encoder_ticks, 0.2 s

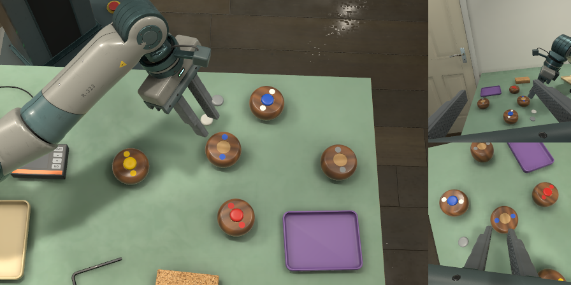R joints 58 24 -66 121 41 -101 -118, 588 -39 81, 45 12 -89, 28 -96 1, 30. L joints 4 30 30 140 -93 73 -15, 493 272 280, 68 -72 -15, -72 -69 4, 128. Torso joints 685. Camera 907 -350 1130, -25 26 -93, 69 73 2
2703,2318,1303,3422,2520,896,705,30,2095,2392,2391,3638,995,2883,1876,128,685

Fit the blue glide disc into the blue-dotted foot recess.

2718,2241,1285,3346,2501,925,669,30,2095,2392,2392,3637,996,2883,1875,128,685
